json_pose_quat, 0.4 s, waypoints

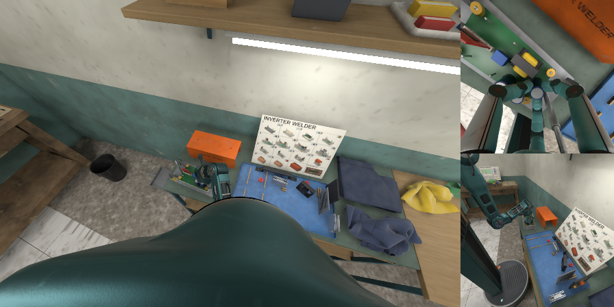R 400 194 68, 19 5 -98, -1 -100 -5, 18, tips 0 -17 152, 14 8 151, -16 9 151. Base. Camera 98 13 843, 53 10 -84, 19 -98 0
{"arm": {"position": [0.400, 0.194, 0.068], "rotation": [0.026, -0.995, 0.007, -0.096], "gripper": 0.018, "thumb": [0.000, -0.017, 0.152], "index": [0.014, 0.008, 0.151], "middle": [-0.016, 0.009, 0.151]}, "base": [0.000, 0.000, 0.000]}

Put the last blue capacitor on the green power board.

{"arm": {"position": [0.401, 0.192, 0.066], "rotation": [0.027, -0.995, 0.011, -0.096], "gripper": 0.004, "thumb": [0.000, 0.006, 0.139], "index": [-0.011, -0.009, 0.134], "middle": [0.011, -0.009, 0.130]}, "base": [0.000, 0.000, 0.001]}
